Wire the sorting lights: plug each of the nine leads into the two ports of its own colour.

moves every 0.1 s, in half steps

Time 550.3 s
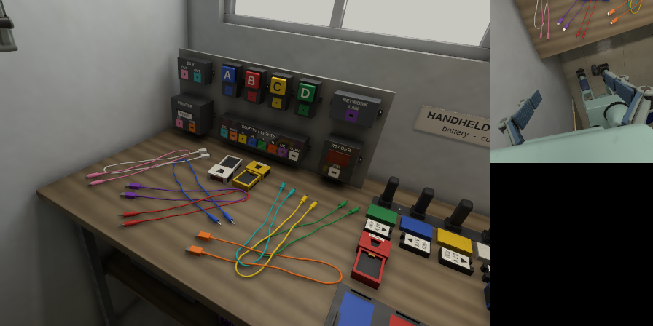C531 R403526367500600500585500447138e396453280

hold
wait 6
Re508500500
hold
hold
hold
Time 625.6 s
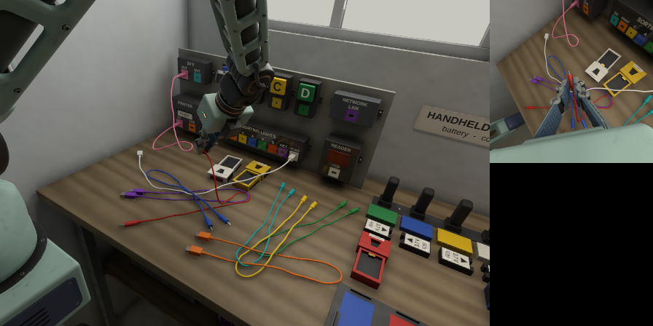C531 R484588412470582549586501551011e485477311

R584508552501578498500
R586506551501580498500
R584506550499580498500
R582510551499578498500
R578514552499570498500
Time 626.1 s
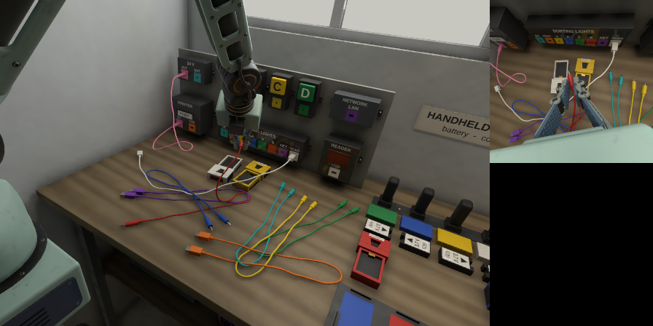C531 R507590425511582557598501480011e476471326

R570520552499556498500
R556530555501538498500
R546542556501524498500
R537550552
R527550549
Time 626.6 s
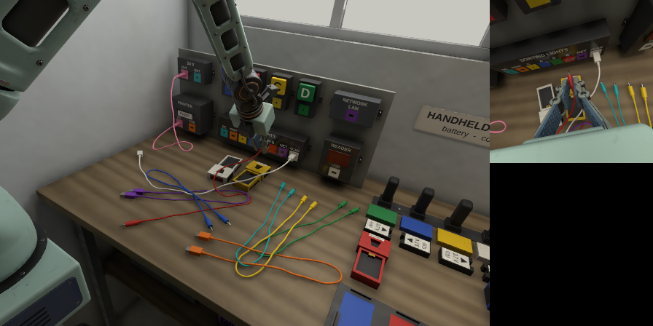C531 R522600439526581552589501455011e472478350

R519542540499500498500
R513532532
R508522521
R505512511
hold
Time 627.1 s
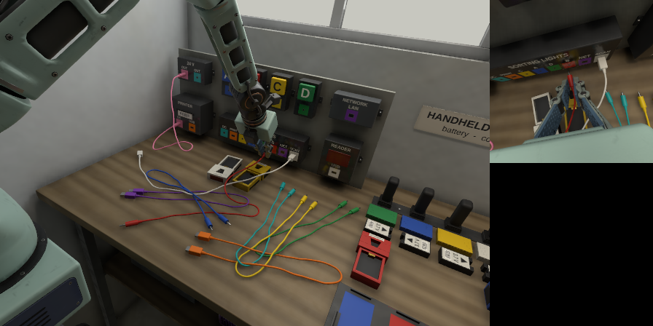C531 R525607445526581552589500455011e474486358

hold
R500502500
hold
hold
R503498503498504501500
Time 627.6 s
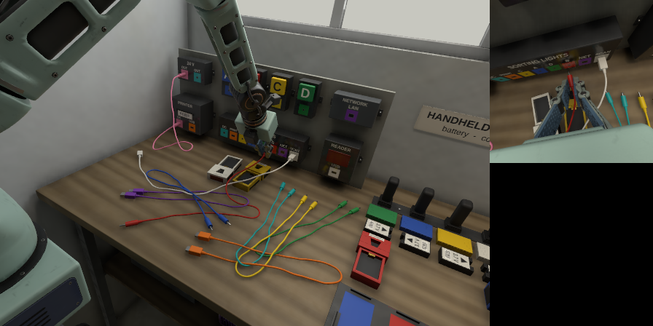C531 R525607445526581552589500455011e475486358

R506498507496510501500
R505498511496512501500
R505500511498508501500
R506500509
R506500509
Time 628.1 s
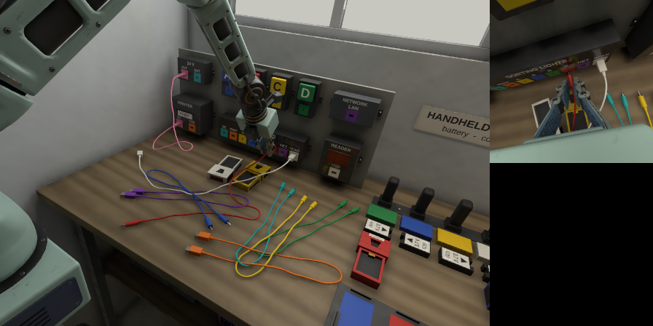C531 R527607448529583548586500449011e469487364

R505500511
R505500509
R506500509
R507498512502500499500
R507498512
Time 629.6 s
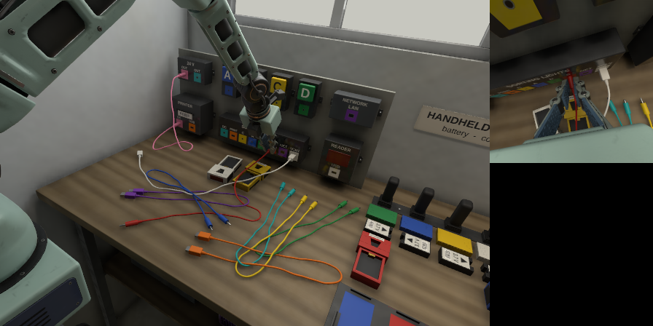C531 R529607452529583547586499449011e467489368

hold
hold
hold
hold
R497504495
R496504493
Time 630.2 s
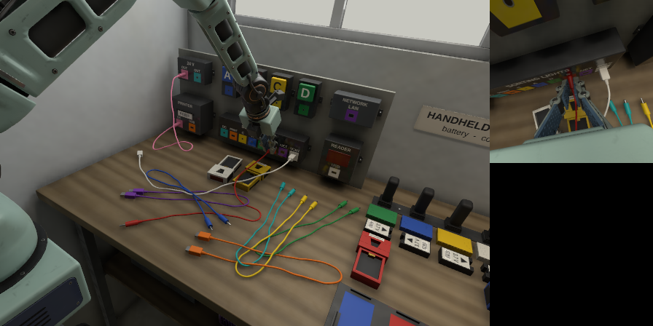C531 R529607452530582548586499449011e468489368

hold
hold
hold
R499504498
R502504506
hold
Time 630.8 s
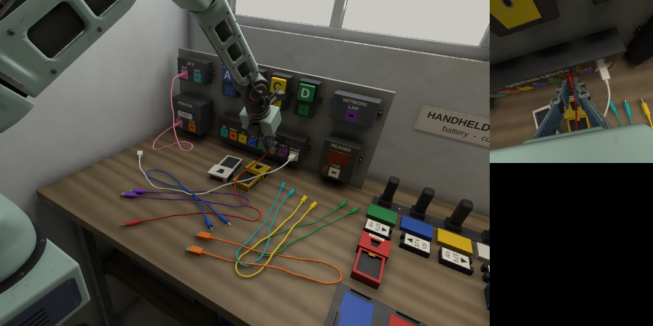C531 R529607452529583548586500449011e468490368

hold
R501504502
R500504500
hold
hold
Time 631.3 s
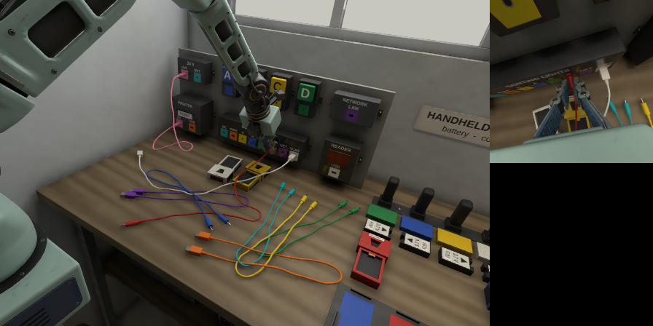C531 R529607452529583548586499449011e468489368

R500504500500500500511
hold
hold
hold
R499494498
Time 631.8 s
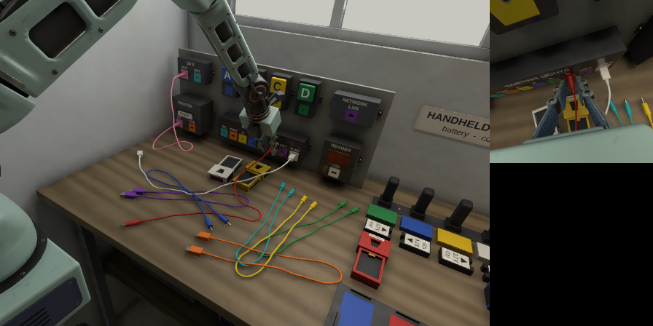C531 R529607452529583548586499449022e468490368

R496488493
R490484484506502498500
R485480473511506495500
R481478460516518490500
R471484448517534487500
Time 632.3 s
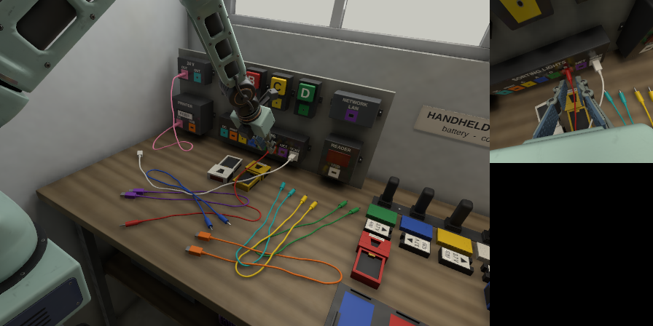C531 R525602444539576552580500440022e468483361

R462498434515552488503
R457508418510568489503e406480544
R457512408506578490500e399494554
R458512406502580491500e412506550
R454516405500582494500
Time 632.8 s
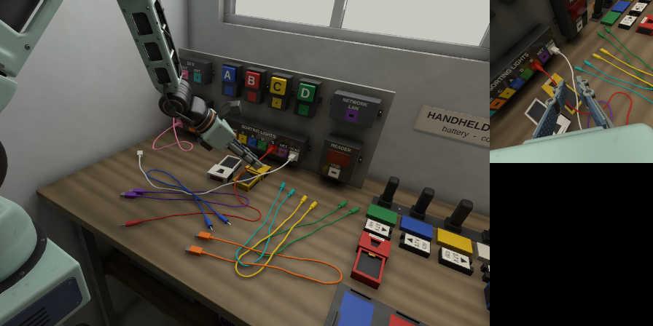C531 R513604421571568520527501404025e447478369

R451516403500586492500
R451516403498584492503
R447518402496584493500
R449518410499580498500
R452520420502576506500
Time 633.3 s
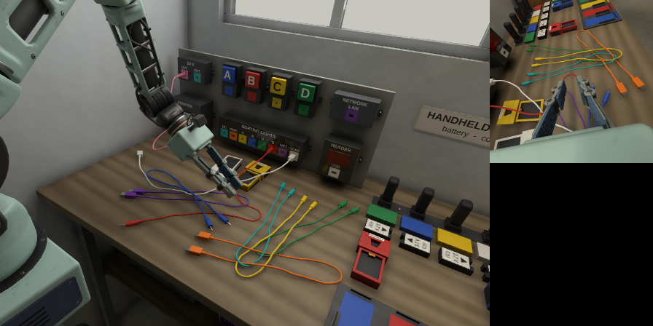C531 R499608396568564465453501412028e441486378

R463520439508560514500
R475520459516544523500
R486516479521528525500
R496510493520514521500
R498508501514506515500
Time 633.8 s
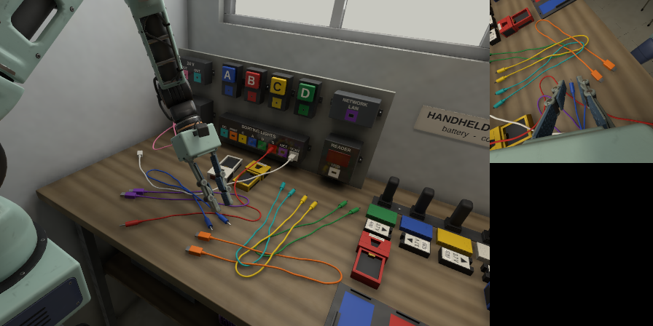C531 R494612387542580458429501430028e450482372

R501504502506502509500
hold
hold
hold
R499502502499500498496
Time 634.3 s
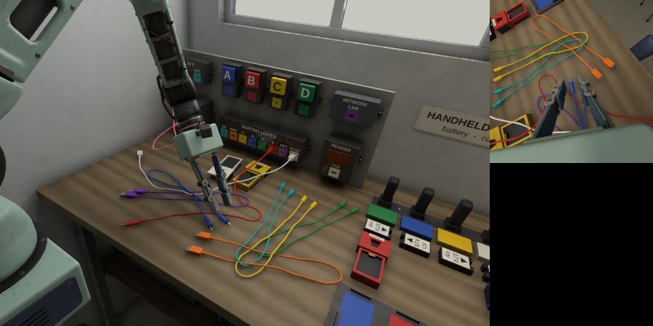C531 R494612388540582459429500430028e452481370

R499506502
R499510504
R499510504
R499510502
R499510502
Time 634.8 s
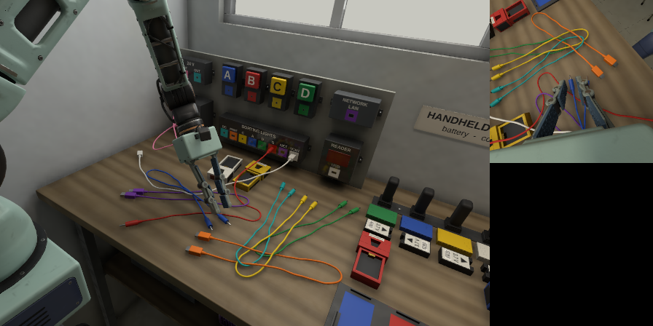C531 R494615389541582459429500430024e452483372

R499512504500502500495
R499512504
R499510504
R499510504
R499510504
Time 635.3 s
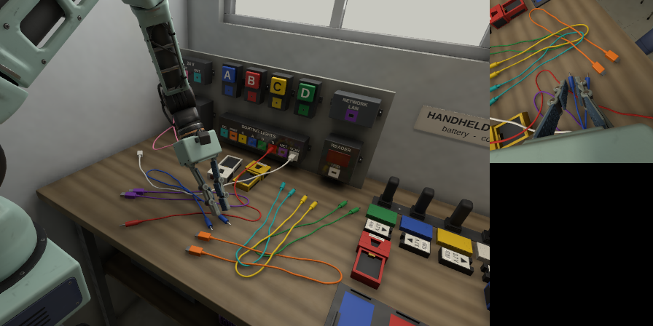C531 R494618390540582458428500431019e453486374

R499510502
R499510502
R501512502
R500512500
R501510498
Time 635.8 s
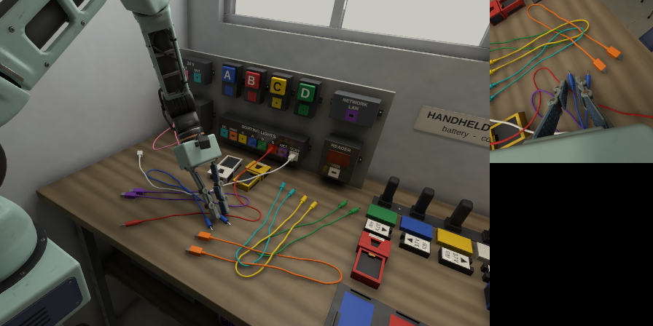C531 R494621390540582458428500431019e453488376

R505508495
R506508492
R500500500
hold
hold
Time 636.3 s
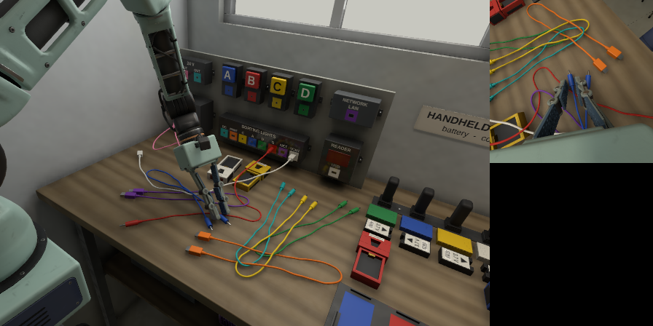C531 R494621390540582459428500431019e453488376

R500500500
hold
hold
R500500500500500500481
hold
hold
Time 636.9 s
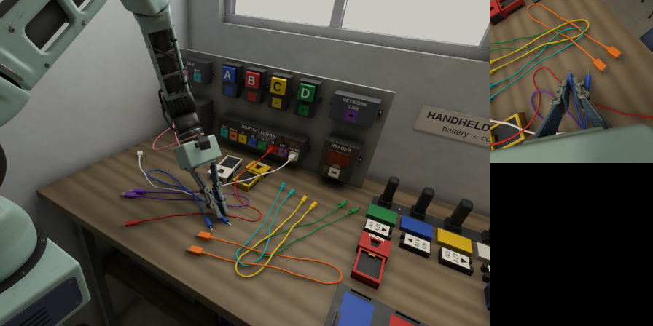C531 R494621390540582459428500431006e453488376

hold
hold
hold
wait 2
R499502498500500500512
hold
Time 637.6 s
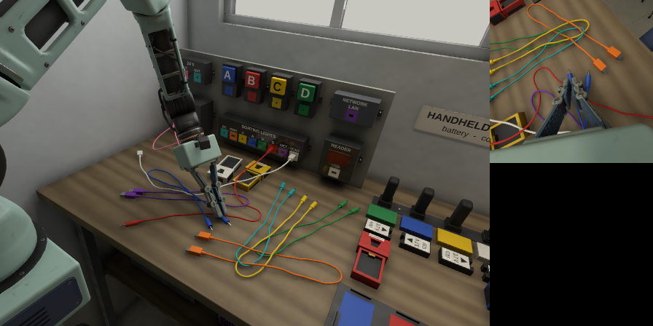C531 R494621390540582459428500431005e453488376

hold
hold
R502500499
R507500496
R508502492
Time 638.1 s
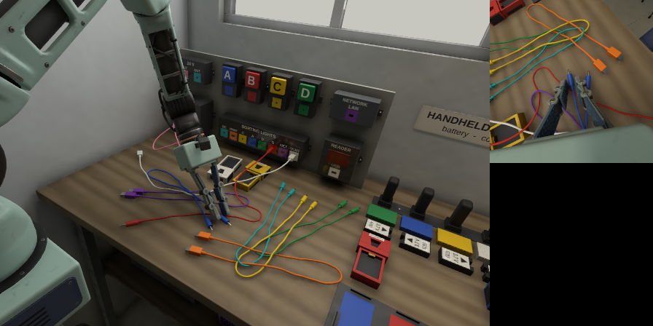C531 R494621390540582459428500431018e453488376

R506506492
R505510495
hold
R503508495499502502482
R502508493
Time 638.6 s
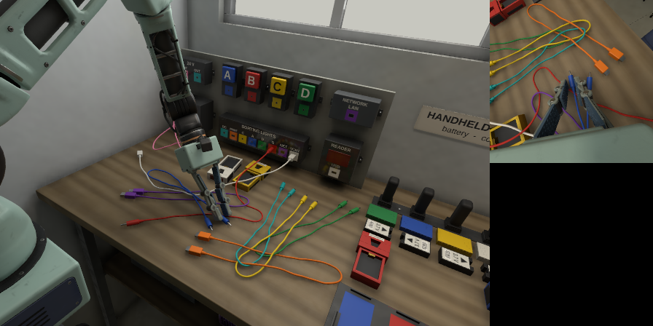C531 R495621389540582459428501431017e454488376

hold
hold
hold
hold
hold
hold
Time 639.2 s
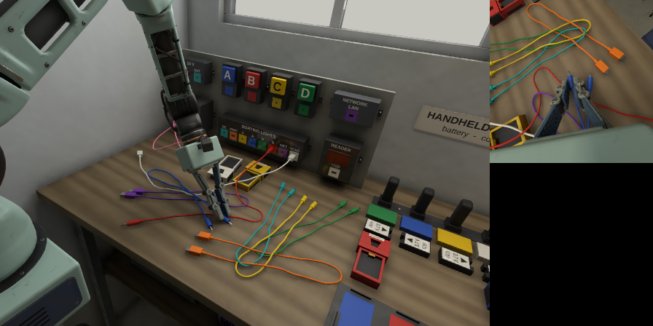C531 R495621389540582459428501431011e454488375

R505506486
R509502481
R513504478
R513506480498500501510
R509506487498500501509
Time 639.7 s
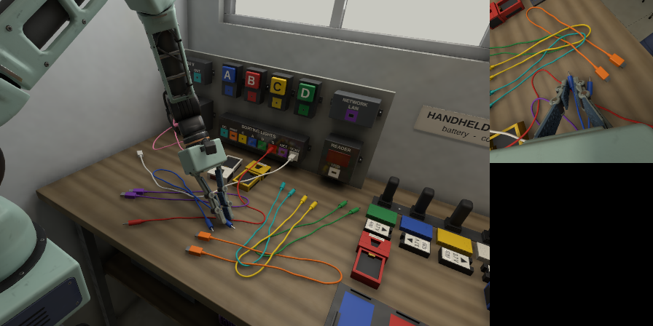C531 R497621386540582459428500431012e455487374

R506506492
hold
hold
R504510493
R506514492
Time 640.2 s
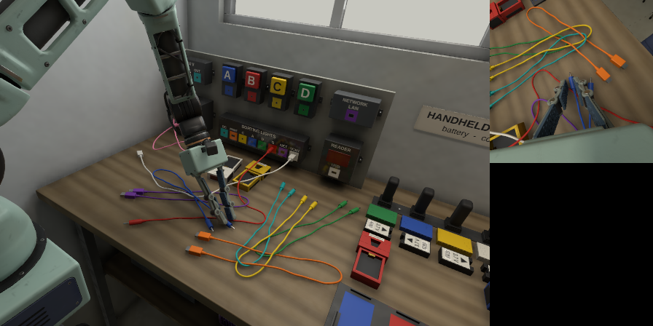C531 R498622386540582459428500430019e456487374

R506514492
R504514491498502501479
hold
hold
hold
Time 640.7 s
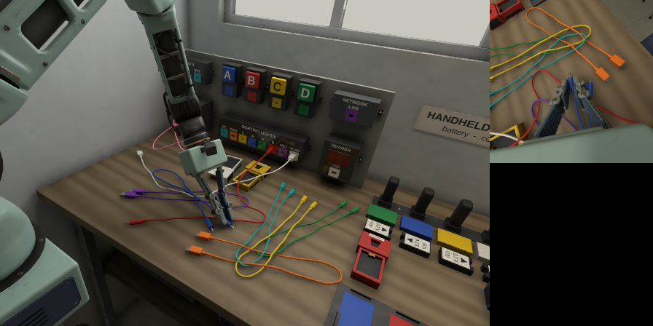C531 R498622386540582459428500431011e456487374

hold
hold
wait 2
R507506494
R505492497496498501500
R503470505496492499500
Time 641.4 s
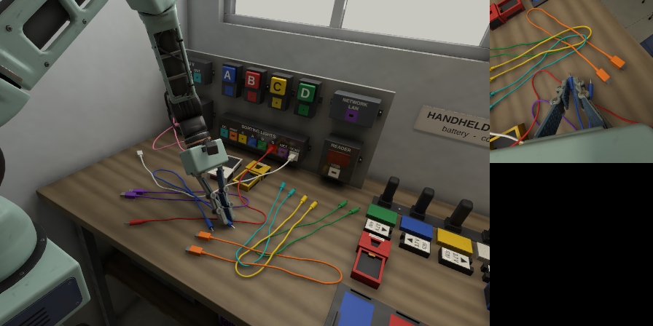C531 R498621385540582459428500431011e456487374

R496444518498486499500
R493418529497474497500
R496410538497464495500
R496414547496454493500
R499424556495446491500
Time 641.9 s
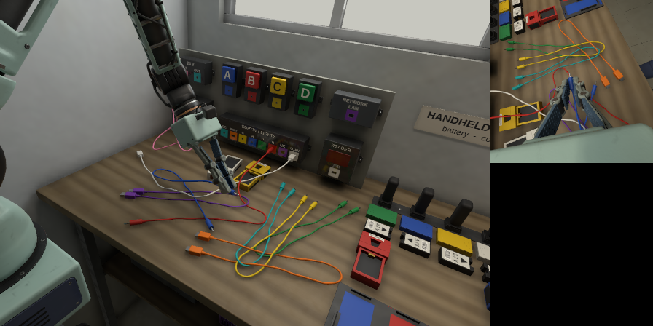C531 R497600394553579470451500413011e448474364

R502444568495438491500
R506470577498432492500
R509488587500424494500
R509500589501420496500
R508506593501418496500
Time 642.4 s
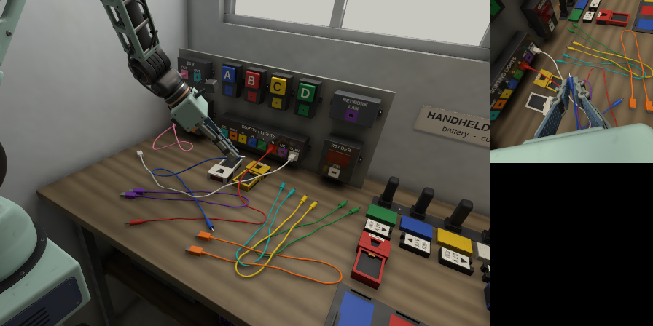C531 R499592415566575510516499401011e442469358

R508510593503418495500
R507512587503420497500e543506489
R508512583502426499500e570514483
R511518580499436504500e569522494
R516528576494448508500e561534511
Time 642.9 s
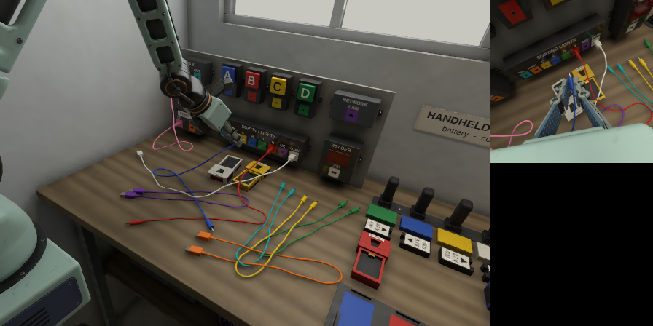C531 R501595437548573549572498431011e454471357

R523540564489468511500
R527544555487484512500
R523540546488492507500
R518532535491498505500
R512522522
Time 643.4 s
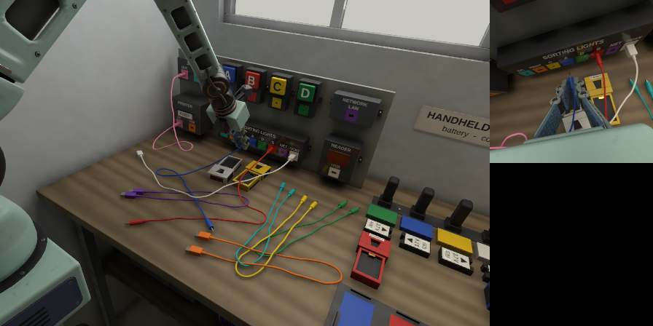C531 R507606453529582549586499449011e454483370

R507512511
R503504505
hold
hold
hold
R502500501
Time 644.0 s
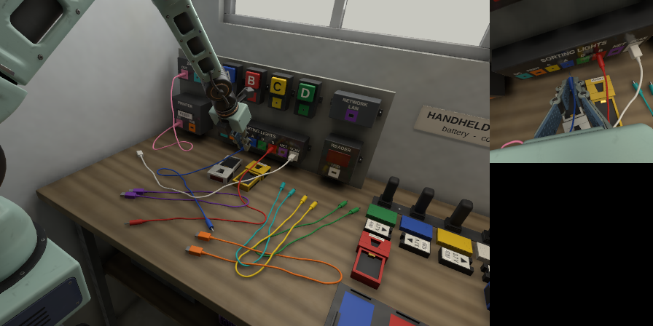C531 R508607455529582548586499449011e454484372

R503498505
R504498507
R506496509
R506494509
R506496509
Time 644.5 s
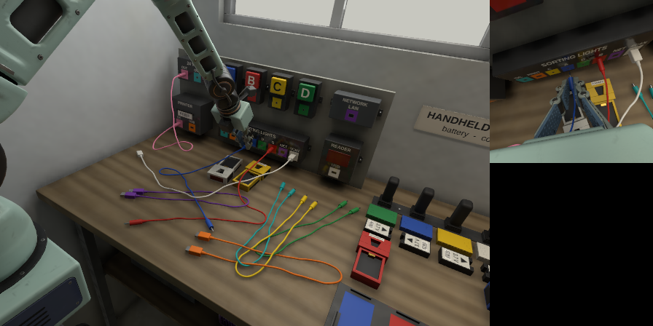C531 R509606457529582548586499449011e453485373

R505498511
R505500511
R506500509
R505500509
R505500511502500499500
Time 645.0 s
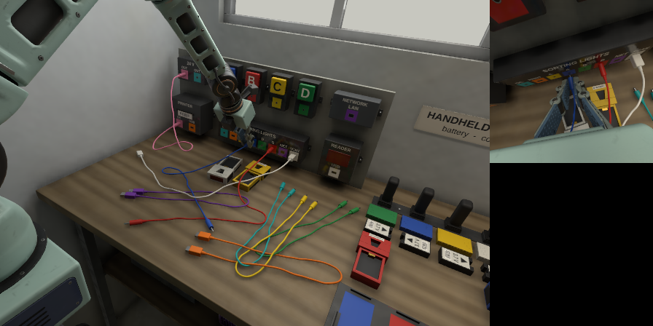C531 R511606459529583548586499449011e452487375

R505498511
R507496512501500498500
R508496514
R509496516503500497500
R510494516506500498500
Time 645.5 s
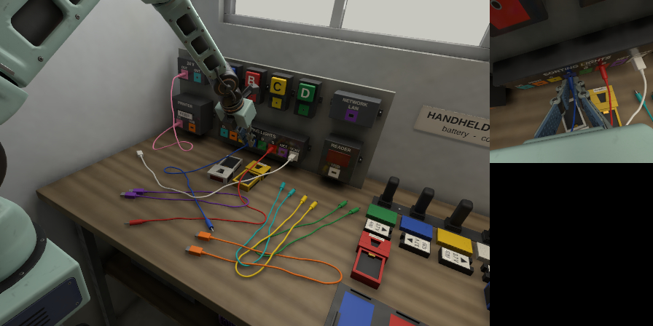C531 R512606461530582548586499449011e451489377

R511494520
R514492523505500497500
R515492527507500494500
R517492531509500494500
R516490529
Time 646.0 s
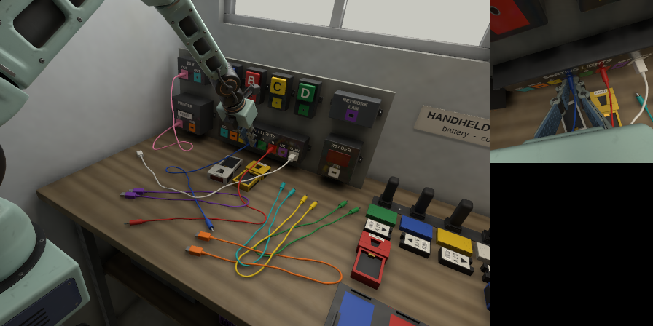C531 R513607462530582549586499449011e452490377

R517488531509500495500
R517488531
R501504502500500500500
hold
hold
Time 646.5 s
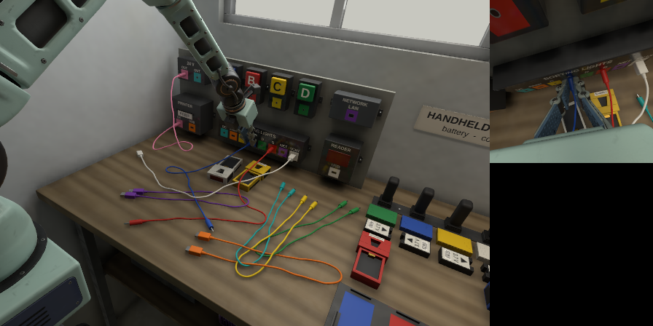C531 R513607463530582549586499449011e453489377

hold
hold
hold
R500502500
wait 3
R500500500500500500500
hold
hold
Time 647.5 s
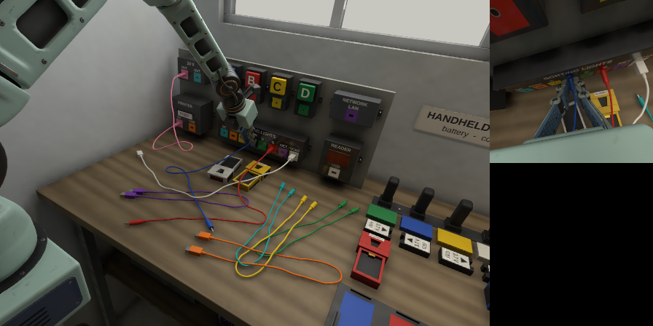C531 R513607463530582549586499449011e453489377

hold
hold
R500500500500500500511
hold
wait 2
R500498500
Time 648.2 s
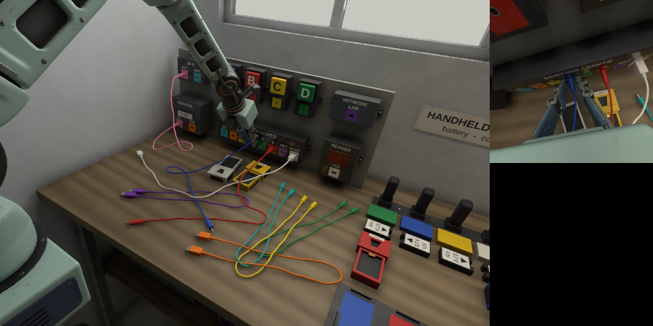C531 R513607463530582549586499449022e453489377

R497492495
R492486486504502499500
R489482474509506495500
R485480460514518492500
R479484446518534489500
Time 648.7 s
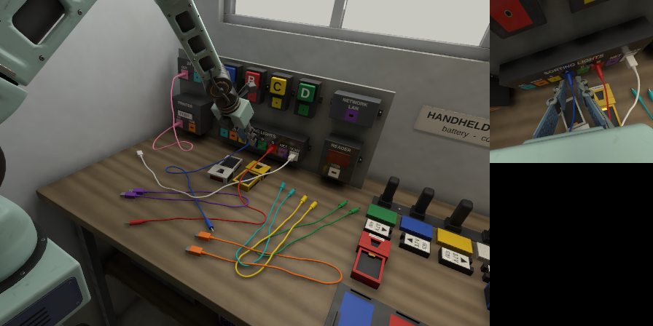C531 R511603457536577552582500443022e456483370

R473494431515550488500e472474489
R473504414510566491500e436486517
R473510406504576493503e423498531
R473514400502582493500
R472516394500586494500
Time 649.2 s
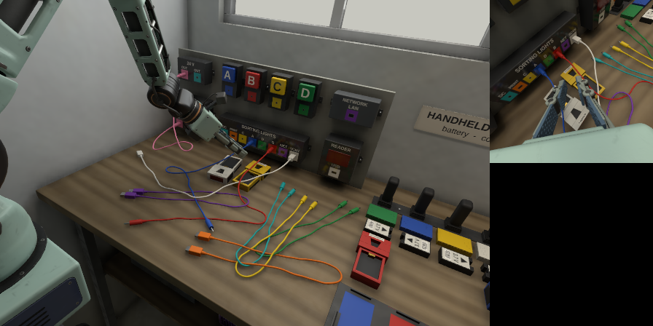C531 R503603434568568526535501406025e443480372

R470514394498586494500
R466514395497586495500
R466516397497586495500
R467516399498586494503
R465514400497586495500
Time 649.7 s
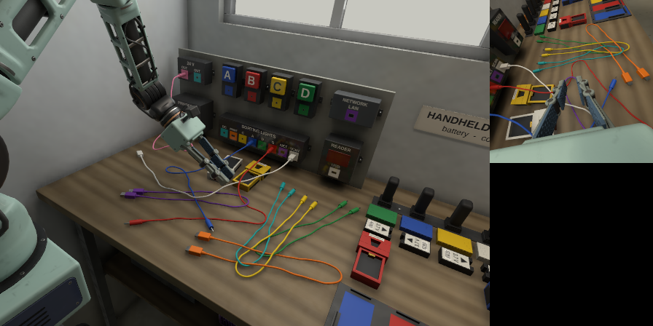C531 R494607405570564468458501409026e440488380

R466514404500582500500
R470518417506574507500
R479518435514560513500
R484518457523544517500
R492514477527528517500
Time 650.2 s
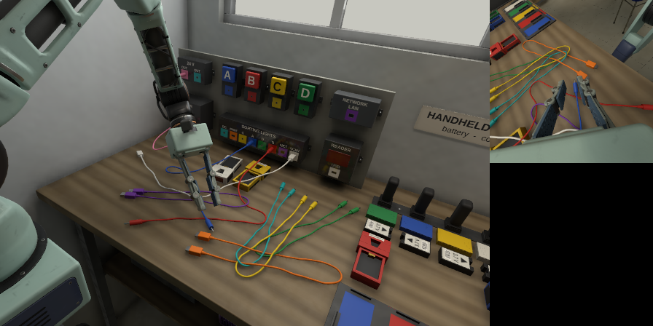C531 R487611385535572440414500450028e450488377

R496510493526514514500
R500508500519506509500
hold
hold
hold
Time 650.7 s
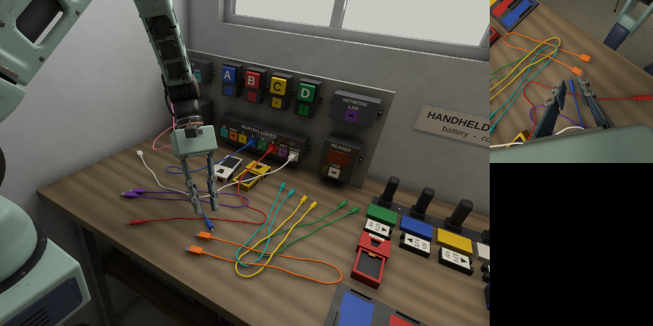C531 R486612384526582449410500456028e454483371

R502512501500498500494
R505522503500498500491
R505528503500498500500
R502528501
R502526499500498500500
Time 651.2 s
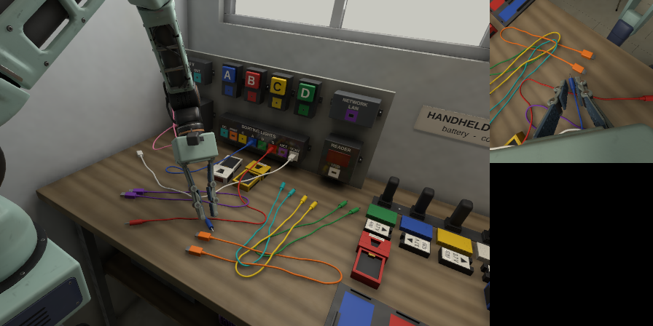C531 R487618384526582449411500455019e455487374

R502522499
R500518500
R500514500
R500510500
hold
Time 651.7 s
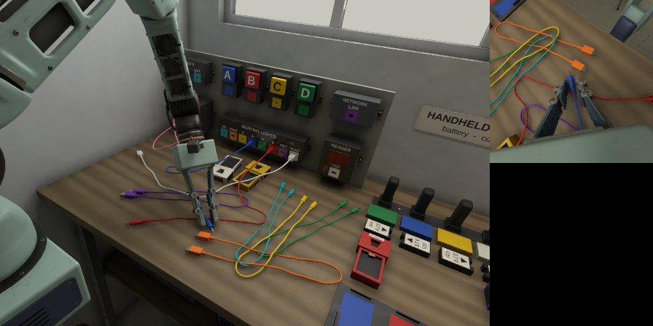C531 R487622384526582449411500454019e456490376

hold
R500506500500500500490
R500506500500500500490
R500506500500500500491
R502504499502500499494
